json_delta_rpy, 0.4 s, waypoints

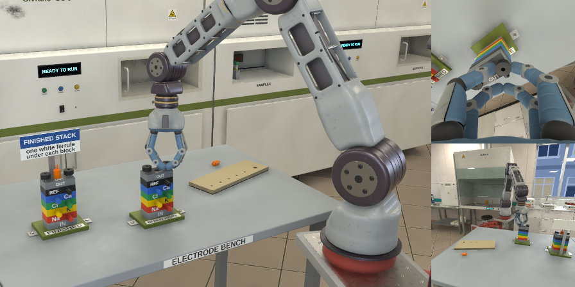R 654 -369 155, 2 13 -99, -97 22 1, 19, tips 18 -17 146, 18 18 146, -18 6 142, -18 -7 142. Base. Camera 900 1036 699, -24 -91 -32, -97 25 3

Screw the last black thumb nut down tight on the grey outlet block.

{"arm": {"position": {"x": -3.6, "y": -0.2, "z": -0.7}, "rotation": {"roll": -0.1, "pitch": -0.5, "yaw": 14.9}, "grip": 0.17, "thumb": {"thumb_x": 0.0, "thumb_y": -1.8, "thumb_z": 0.1}, "index": {"index_x": 0.0, "index_y": 1.9, "index_z": -0.7}, "middle": {"middle_x": 0.0, "middle_y": 2.0, "middle_z": 0.2}, "ring": {"ring_x": 0.0, "ring_y": -1.5, "ring_z": 0.3}}}
